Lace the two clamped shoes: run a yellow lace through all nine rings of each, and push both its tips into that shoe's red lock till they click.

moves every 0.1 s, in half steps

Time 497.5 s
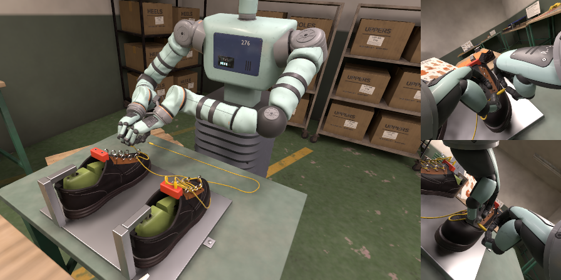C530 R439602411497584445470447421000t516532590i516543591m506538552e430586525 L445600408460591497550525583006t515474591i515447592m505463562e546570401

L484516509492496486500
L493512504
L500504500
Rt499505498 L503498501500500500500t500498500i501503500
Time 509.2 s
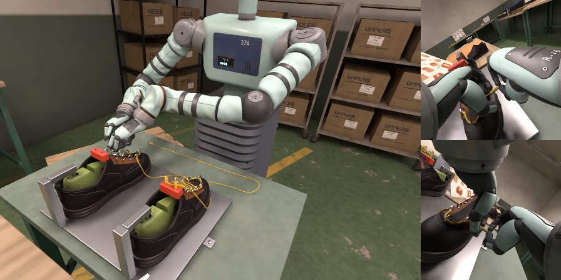C530 R431602408501583444458449425000t514532590i516544591m505537555e429586523 L435603406468594508552510585004t515473590i515449592m506464562e534561404

L501496502
Li500505500
Lt500498500i500505500
Lt500502500i501505500
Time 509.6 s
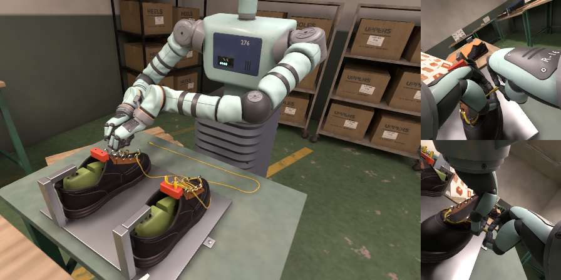C530 R431602408501583444458449425000t514532590i516544591m505537555e429586523 L435603406468594508552510585000t515470591i515454592m506464562e534560404

Lt500498498i501503497
Lt501492496i501506495m500500498
Lt502488493i502509493m500500497
Lt501488494i502510494
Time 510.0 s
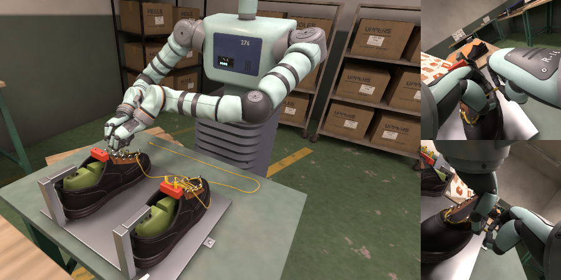C530 R431602408501583444458449425000t514532590i516544591m505537555e429586523 L435603406468594508552510585000t515468589i516455591m506463560e534560404

Lm500500497
hold
Li502511494m500500497
hold
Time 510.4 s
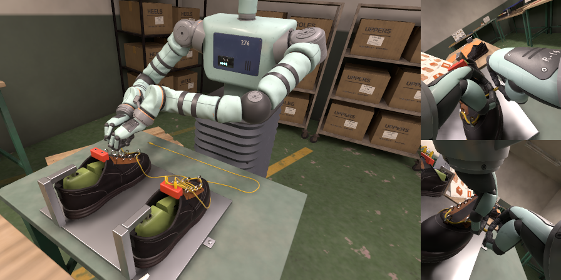C530 R431602408501583444458449425000t514532590i516544591m505537555e429586523 L435603406468594508552510585000t515468589i516456591m506463557e534560404

Rt500501500
R500498500t500501500i500499500 L501496502t501489494i502511493m500500498
Rt500499500i500501500 Le496492500
Rt500498500i500502500
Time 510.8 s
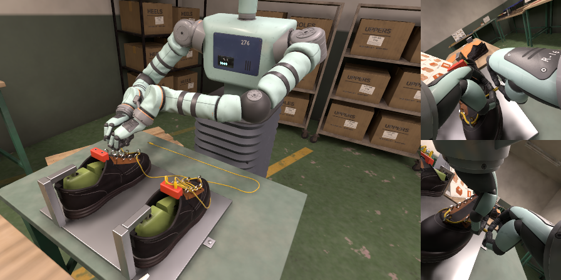C530 R430602408501583444458449425000t514531590i516544591m505537555e429585523 L434603406468594508552510585000t515468590i516456591m506463555e534560404

Rt500497500i500503500 L506490499i502512493m500499498
Rt500497500i499503500 L515474494499500503500
R504492500501500502500t500495500i499506500m500500502 L528464481501498506500
R506480499502500503500t500497500m500499504 L549468465504496507500
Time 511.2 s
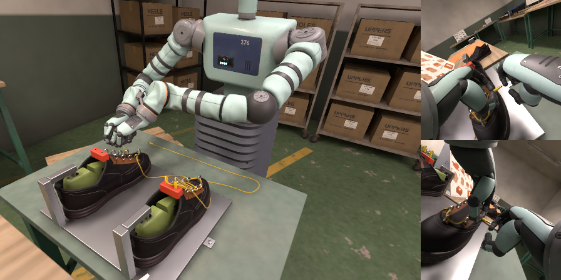C530 R430602408501583444458450425004t514527590i515550591m505537556e429585523 L439598403465593508551511585000t514468590i516456592m506462553e537559401

R508470498502500503500m500499504 L565478453504496507500e567502452
R509464495503502505500m500500504 L573488446505498509500e577502453
R513466490503502505500t500500501m500500502 L573502443505498509500e582506462
R519470484503500505500i500501500m500500502 L573510443504496507500e582508471
